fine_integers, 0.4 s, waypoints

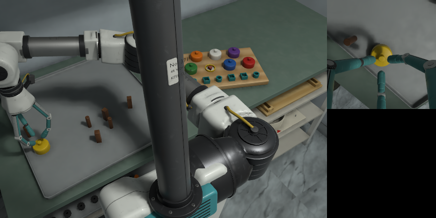R 540 194 69, 0 0 -100, -94 -34 0, 26, tips 0 -19 200, 17 9 200, -17 9 200. Base. Camera -164 134 836, 59 -33 -74, -49 -87 0
53972,19360,6913,-25700,18051,41,2573,0,-1907,19972,1695,930,19990,-1698,936,19988,0,0,0

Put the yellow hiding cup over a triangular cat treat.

54148,19119,4223,-25705,18054,32,2578,0,-1759,19971,1551,828,19987,-1555,835,19985,4,-10,1
